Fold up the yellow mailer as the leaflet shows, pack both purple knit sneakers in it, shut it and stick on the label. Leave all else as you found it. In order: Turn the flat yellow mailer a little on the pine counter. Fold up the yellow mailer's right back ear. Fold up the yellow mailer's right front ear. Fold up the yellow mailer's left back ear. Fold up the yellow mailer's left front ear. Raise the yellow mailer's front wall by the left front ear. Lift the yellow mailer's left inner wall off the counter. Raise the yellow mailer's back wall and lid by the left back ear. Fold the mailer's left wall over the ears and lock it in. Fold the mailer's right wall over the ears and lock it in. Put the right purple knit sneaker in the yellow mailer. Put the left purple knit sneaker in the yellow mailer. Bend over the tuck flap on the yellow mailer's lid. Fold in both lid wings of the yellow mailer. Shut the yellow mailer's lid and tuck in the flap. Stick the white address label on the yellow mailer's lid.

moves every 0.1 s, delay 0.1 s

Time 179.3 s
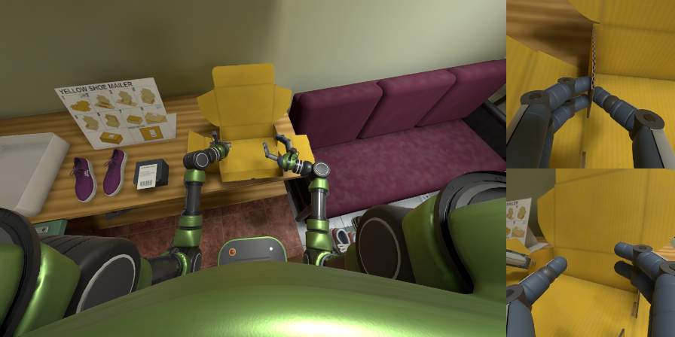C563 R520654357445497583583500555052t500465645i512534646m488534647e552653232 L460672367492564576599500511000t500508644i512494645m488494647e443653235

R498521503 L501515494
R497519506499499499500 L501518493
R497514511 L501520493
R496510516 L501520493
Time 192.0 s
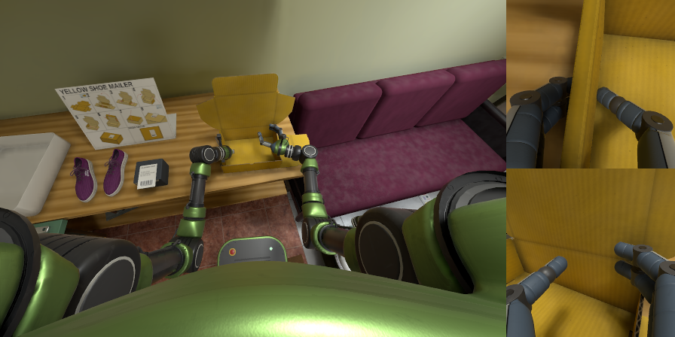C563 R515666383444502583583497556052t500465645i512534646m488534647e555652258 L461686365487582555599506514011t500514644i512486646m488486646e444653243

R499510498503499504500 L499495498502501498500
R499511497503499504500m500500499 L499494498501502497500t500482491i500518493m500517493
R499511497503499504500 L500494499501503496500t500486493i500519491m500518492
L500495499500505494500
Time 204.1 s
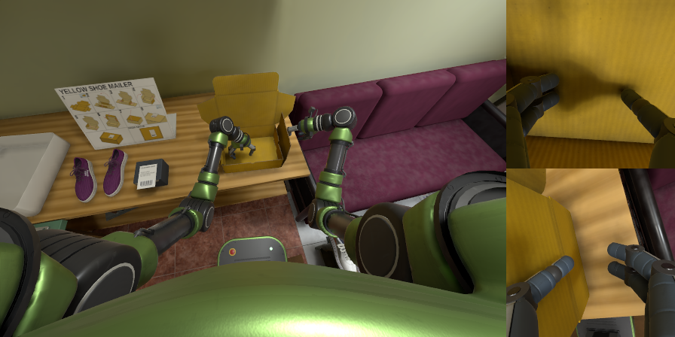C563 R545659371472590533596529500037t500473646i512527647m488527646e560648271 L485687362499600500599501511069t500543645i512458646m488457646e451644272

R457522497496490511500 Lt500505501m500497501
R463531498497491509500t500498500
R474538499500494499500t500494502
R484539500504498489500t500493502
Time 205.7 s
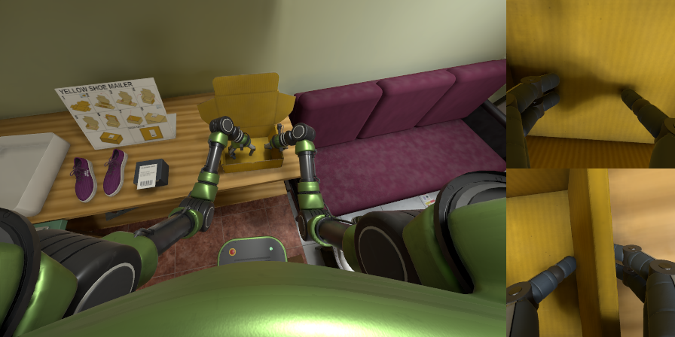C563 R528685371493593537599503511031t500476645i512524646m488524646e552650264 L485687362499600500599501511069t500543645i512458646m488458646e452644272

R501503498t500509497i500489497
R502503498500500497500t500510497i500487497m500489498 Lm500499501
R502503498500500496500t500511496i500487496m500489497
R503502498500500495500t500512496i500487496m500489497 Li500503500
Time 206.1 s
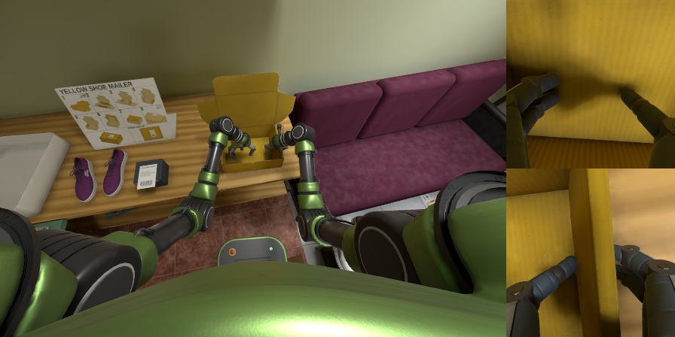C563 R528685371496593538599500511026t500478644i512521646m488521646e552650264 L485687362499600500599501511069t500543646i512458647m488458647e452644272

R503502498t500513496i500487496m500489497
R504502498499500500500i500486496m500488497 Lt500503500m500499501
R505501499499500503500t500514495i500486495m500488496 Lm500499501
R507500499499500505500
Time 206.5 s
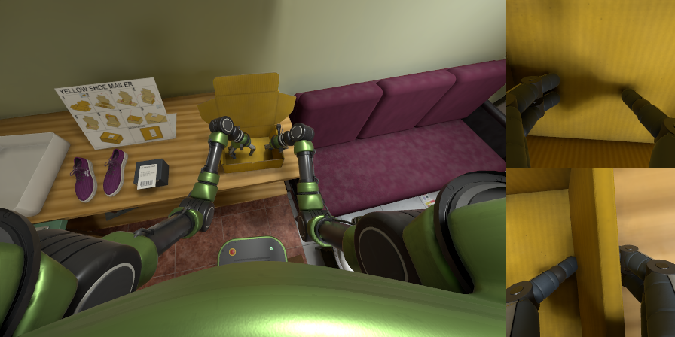C563 R529685371497593538599499512025t500478644i512520646m488520646e552650264 L486687361499600500599501511069t500544645i512459646m488458646e452644272

R507500499499500507500t500516494i500485495m500488496 Lt500502501
R508499499499500508500t500518493 Lt500501501
R508498499499500509500
R506497499499500507500t500521492i500487495m500488496
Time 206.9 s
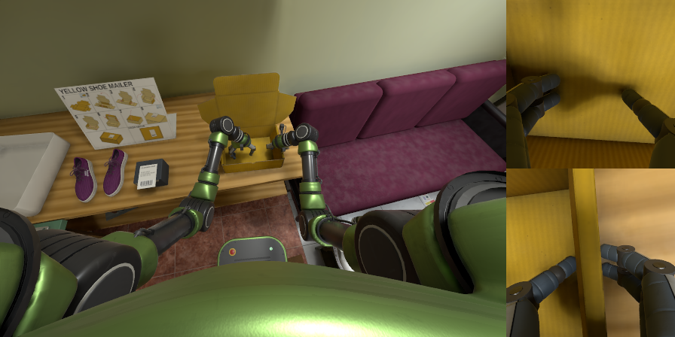C563 R530685371490592537599506512021t500478644i512516645m488517645e553650264 L486687361499600500599501511069t500544645i512459646m488458646e452643272

R505496499499501506500t500521492i500487495m500489496 Lt500500501i500501501
Rt500519492i500486495m500487495
Rt500518493i500485495m500486495
Rt500517493i500485495m500486495
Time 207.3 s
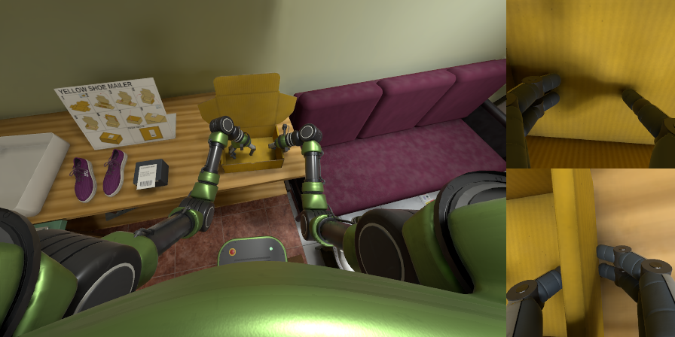C563 R531685370484592535599513511009t500487642i512512645m488513645e554650264 L485687361499600500599501511069t500544646i512459647m488457647e451643272

Ri500485494m500485494 Lt500499500
Rt500513494i500484493m500484494 Li500500501m500500501
R499497500501500500500t500512495i500486495m500487495 Lt500498500
R499497499503500496500t500508497i500490496m500490496 Li500499500m500501500
R498497499506500492500t500505498i500492497m500493497
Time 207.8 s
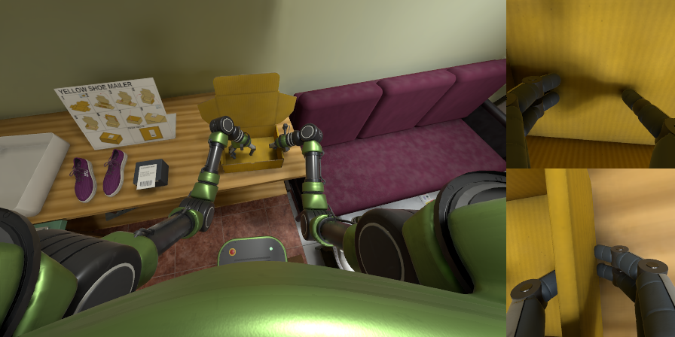C563 R531685371484592536599513511005t500490642i512511645m488512645e554650264 L485687361499600500599501511069t500544645i512459647m488457647e451643272

R498497499508501489500t500503499i500493497m500493498 Lt500498501
R497497499510501489500t500502499i500494497m500495498 Lm500502501
R498497499512501493500t500501500i500495498m500496499 Lt500497501
R498497499514501497500m500497499 Lm500503501
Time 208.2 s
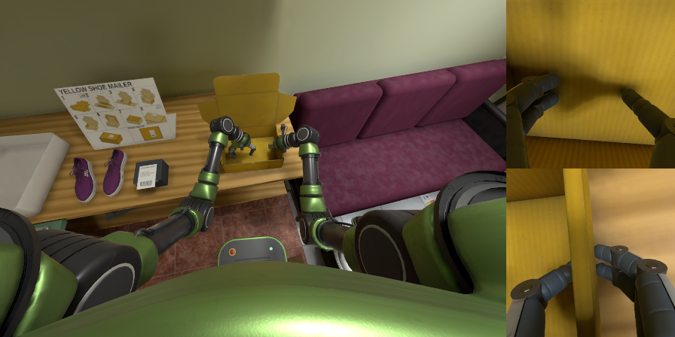C563 R531684371495589545599500510006t500488643i512511646m488511645e553651259 L486687362499600500599501511069t500544645i512459646m488457646e451644272

R499500498514501500500t500501500i500496498m500498499
R499502499511500501500t500502500i500495498m500497499 Li500499501
R499507499507500501500
R499511499 Lt500496501m500504501
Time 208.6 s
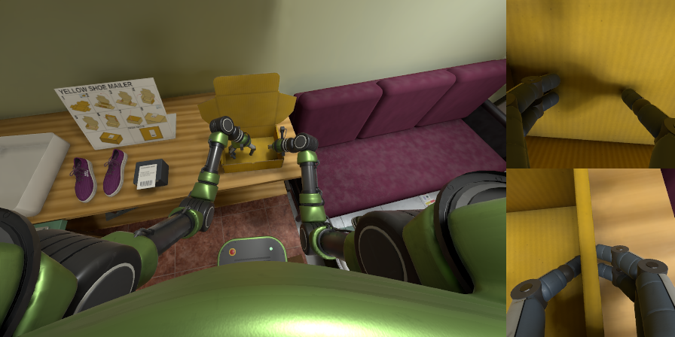C563 R531683372496582558600498510007t500488644i512512646m488512645e553653252 L485687362499600500599501511069t500544646i512459647m488457647e451643272

R499515499
R499517498t500501500i500495499 Lt500496500i500498500
R499517498
R499516498t500502499i500496499 Lt500495500m500505500
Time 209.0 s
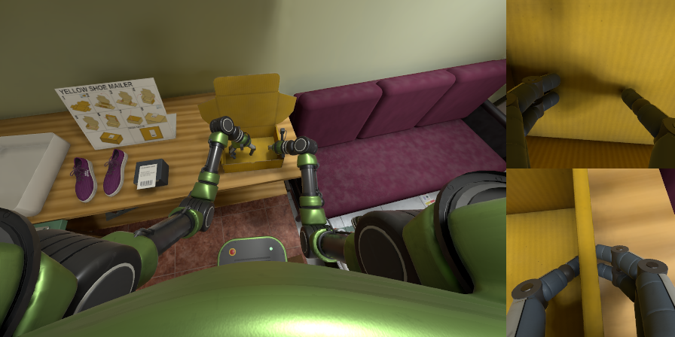C563 R531684372496580559600498509007t500488644i512511646m488512645e553653252 L486687362499600501599501511069t500544646i512459647m488457647e452643273

hold
hold
R499510498i500497499m500498499 L498494496t500500501i500492501m500500501
R499505498t500501500i500499500m500499500 L498475496499501501500t500502501i500490501m500498501
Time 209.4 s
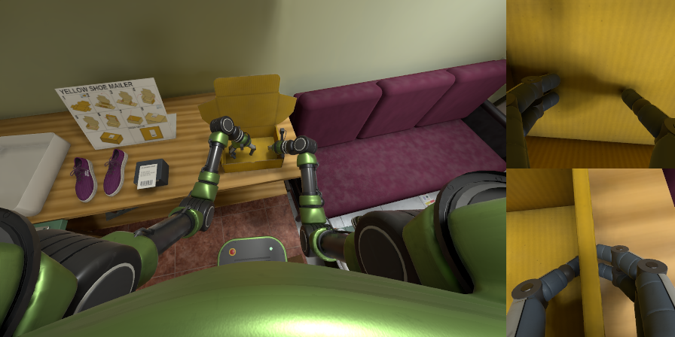C563 R531685372497581558600498509006t500488644i512512646m488512645e553653253 L486687363499600501599501511069t500544646i512459646m488457646e452644273

R499499498t500499500i500501500m500501500 L499456497i500491500m500496501
R500492497t500497500i500502500m500502500 L500443498t500504499i500498499m500496499
R501480494t500496500i500503500m500503500 L497440497502502501500i500502499m500497499
R501469491t500496500i500504500m500504500 L491441495505504503500
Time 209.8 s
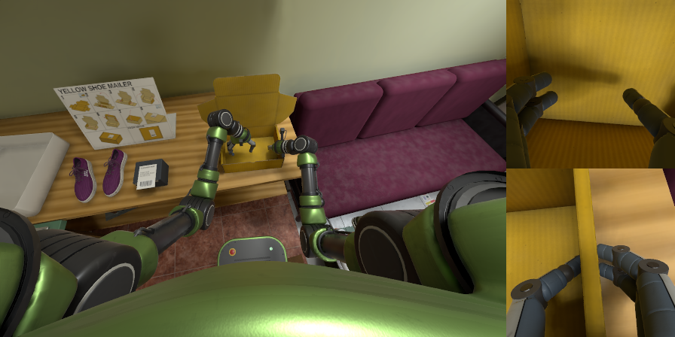C564 R531684371496581558600498509010t500487644i512513646m488513646e553653251 L485676360499600500599501511077t500546646i512450647m488455647e452642273

R501458488t500487501i500513500m500512500 L475449492514508507500
R501452488501499500500t500481501i500519500m500518501 L459461489522513512500t500501500m500499500
R501448490503499501500t500484501m500516501 L445477487529517518500
R501448492506498501500 L438488487532520521500
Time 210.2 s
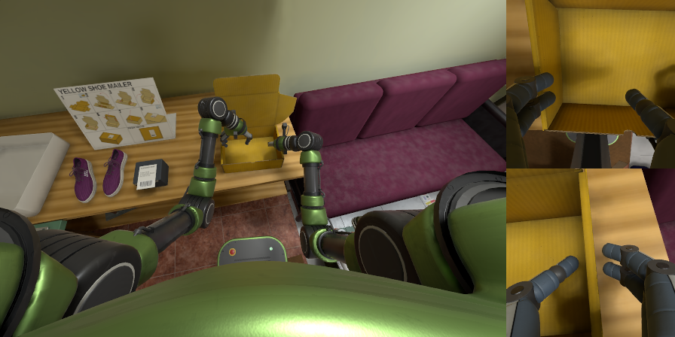C564 R531668368496580559599498510039t500471645i512528647m488527646e553652251 L476656359491598519600509501079t500548645i512452646m488453647e450645269

R501449496509497502500t500496500 L436496486531521525500
R500450500511496503500 L435499486528522527500
R500451504514495504500m500501500 L436500487525523530500
R500453506515494504500 L436501487522524532500
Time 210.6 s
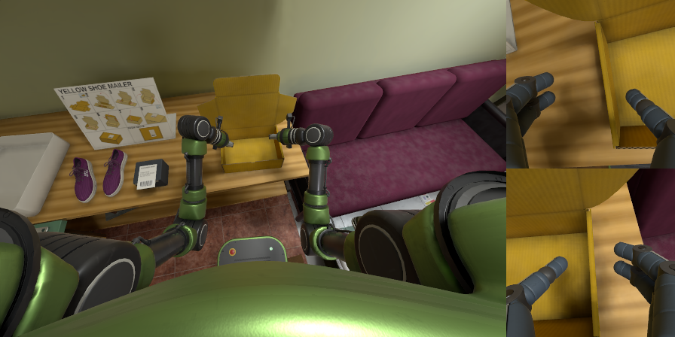C564 R531650367491574567599499513052t500465645i512534646m488534647e554652254 L454653356475579556591539485079t500549645i512452646m488453647e445651250

R500454507516494504500 L437502488519524534500
R499453507516494504500 L437502488516524536500
R500453507517494505500 L437503488512525537500
R500453507517494505500 L437503489509525538500
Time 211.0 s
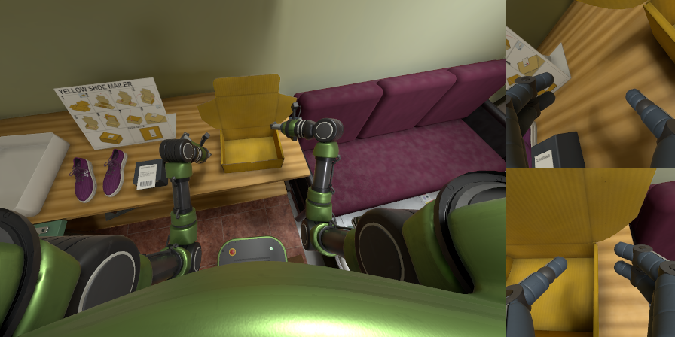C564 R531633370483559579598501520052t500465645i512534646m488534647e555652257 L432653353469552579562575475079t500549645i512452646m488453647e443653232

R500454508517494505500 L438504489505525538500
R500454508516494504500 L438505490502525538500
R500454508516494504500 L438505490498524538500
R500453508516494505500 L438505490494524539500
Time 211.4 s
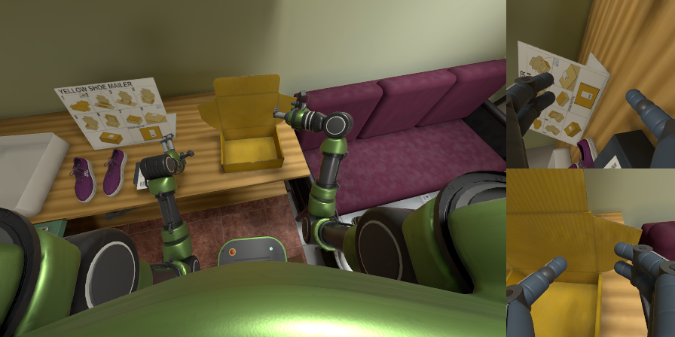C563 R531619373475544586596502527052t500465645i512534646m488534647e556651261 L413653350474536590521593469079t500549645i512452646m488453647e444653226

R500453508517494505500 L439505490491523538500
R500456507516494505500 L439505491488523538500
R500469504512496503500 L440505492485522536500
L440505492482522535500
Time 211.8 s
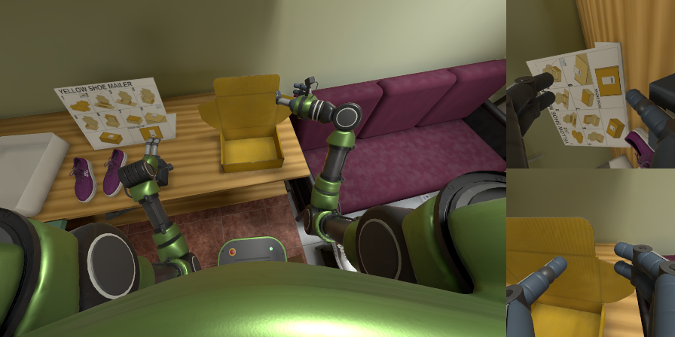C564 R531600377466523591594501535052t500465645i512534646m488534647e558648269 L390655347487535593463585462079t500549645i512452646m488453647e443654230

R500496499 L441505492479521534500
L442505492476520533500
L444505493473519532500
L445505493471519530500
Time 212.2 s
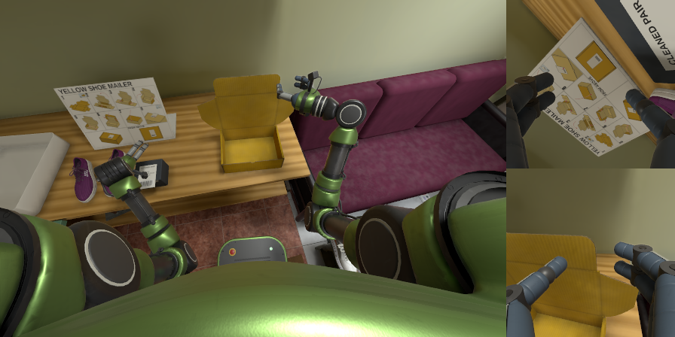C564 R531598377465520591593500536052t500465645i512534646m488534647e558648269 L370657344492554584425552460079t500549645i512452646m488453647e436653240

L446506494469518529500
L446507493468517527500
L448508494466515525500
L449508494464514524500
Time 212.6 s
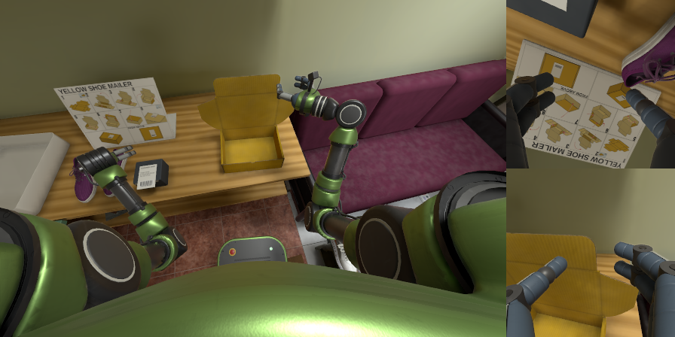C564 R531598377465520591593500536052t500465645i512534646m488534647e558648269 L351659342486577562406509467079t500549645i512452646m488453647e426650250

R501500499 L449508495463514523500
L453508495464513521500
L467505496474509514500
hold
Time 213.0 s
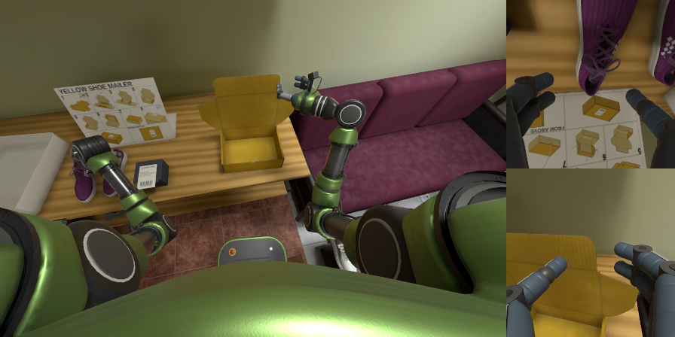C564 R531598377465520591593500536052t500465645i512534646m488534647e558648269 L334663340471591529404474487079t500549645i512452646m488453647e418645260

L496501497
hold
hold
hold
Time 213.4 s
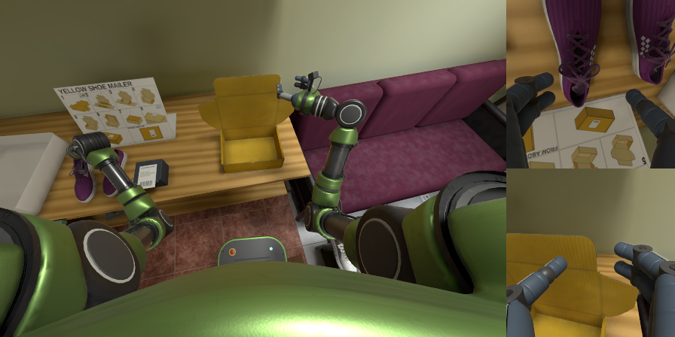C564 R531598377465520591593500536052t500465645i512534646m488534647e558648269 L331663339468592523405470491079t500549645i512452646m488453647e418644261

hold
L501501498
R502500498 L501502496
L501503495
hold
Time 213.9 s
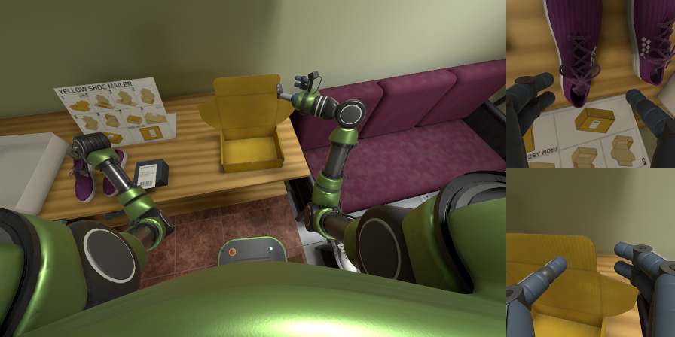C564 R531598377465520591593500536052t500465645i512534646m488534647e558648269 L331664339468592523405470491079t500549645i512452646m488453647e418645260

R502500498
hold
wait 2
L498515498500501501500t500495500i500505500m500505500
R501501498 L497530498
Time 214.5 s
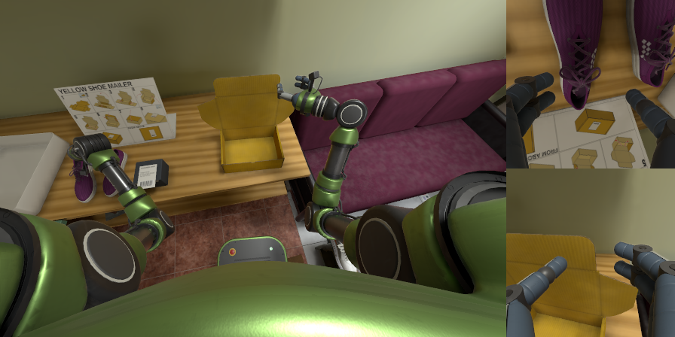C564 R531598377465520591593500536052t500465645i512534646m488534647e559648269 L331664338468592523405469491078t500548645i512453646m488453647e418645260

L497542498t500495500i500505500m500505500
L499543499500501501500t500495500i500505500m500505500
L500537499t500495500i500505500m500505500
L501529498t500495500i500505500m500501500
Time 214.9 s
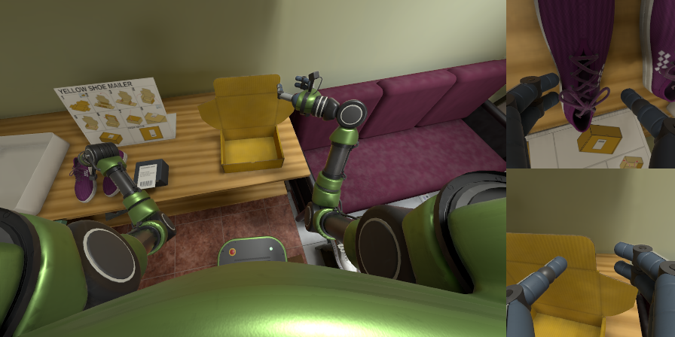C564 R531598377465520591593500536052t500465645i512534646m488534647e559648268 L330679338468592523405469493065t500541645i512459646m488460647e420646257

L500518498t500495500i500505500m500498500
L500511498t500495500i500500501
Lt500499500i500500501m500501500
Lt500494499i500504501m500506500
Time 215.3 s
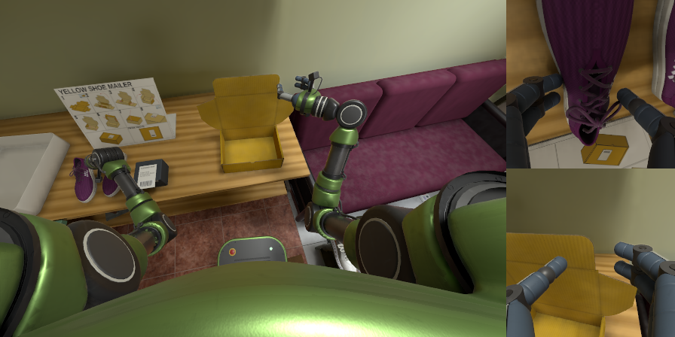C563 R531598377465520591593500536052t500465645i512534646m488534647e558648269 L330682339468592524405469493061t500538646i512462645m488458647e420646258

hold
hold
hold
hold
Lt500496500
